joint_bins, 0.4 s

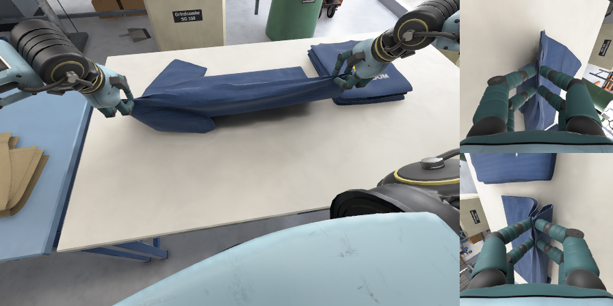R joints 34 120 -46 119 -86 45 29, 419 -508 175, 47 -13 -87, -85 21 -49, 2, tips 18 -13 129, 19 5 127, -19 7 128, -19 -11 130. L joints 103 33 -102 99 -104 66 57, 571 70 173, 47 -12 -87, 85 -22 49, 2, tips 19 11 129, 19 -7 128, -19 -7 129, -19 9 129. Torso joints 677. Base. Camera 115 -29 542, 47 -21 -86, -40 -92 0

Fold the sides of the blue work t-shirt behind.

129 143 102 149 106 100 145 0 128 128 128 128 128 128 128 128 128 128 128 128 122 141 120 156 104 122 149 0 128 128 128 128 128 128 128 128 128 128 128 128 128 128 128 128
